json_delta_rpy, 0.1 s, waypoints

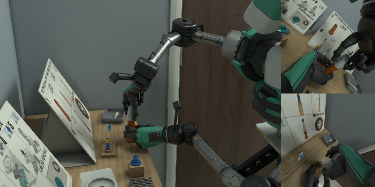R 506 -198 108, 1 1 -100, 30 -95 -1, 40, tips 15 19 124, 24 74 125, 6 74 125, -10 40 66, -21 39 60. L 506 -190 55, 50 -84 -20, -86 -52 1, 20, tips 14 -27 124, 23 -62 126, 6 -62 125, -10 -43 56, -22 -42 51. Base. Camera 536 848 562, -6 -94 -34, -100 6 -1

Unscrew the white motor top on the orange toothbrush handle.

{"right": {"position": {"x": 1.6, "y": 0.0, "z": 2.6}, "rotation": {"roll": -0.5, "pitch": 0.2, "yaw": -27.0}, "thumb": {"thumb_x": 0.1, "thumb_y": -0.4, "thumb_z": 0.0}, "index": {"index_x": 0.0, "index_y": 0.8, "index_z": 0.0}, "middle": {"middle_x": 0.0, "middle_y": 0.8, "middle_z": -0.1}, "ring": {"ring_x": 0.0, "ring_y": 0.0, "ring_z": 0.1}, "little": {"little_x": 0.2, "little_y": 0.0, "little_z": 0.0}}, "left": {"position": {"x": 0.5, "y": 0.1, "z": -2.7}, "rotation": {"roll": 0.6, "pitch": 0.3, "yaw": 0.0}, "grip": 0.06, "thumb": {"thumb_x": 1.7, "thumb_y": -40.2, "thumb_z": -18.9}, "index": {"index_x": -3.5, "index_y": 24.0, "index_z": -10.2}, "middle": {"middle_x": 0.0, "middle_y": 17.4, "middle_z": -8.2}, "ring": {"ring_x": -0.2, "ring_y": -0.3, "ring_z": -0.1}, "little": {"little_x": 0.4, "little_y": 0.0, "little_z": -0.1}}, "base": {"forward": 0.0, "left": 0.3, "turn_left": 0.0}}
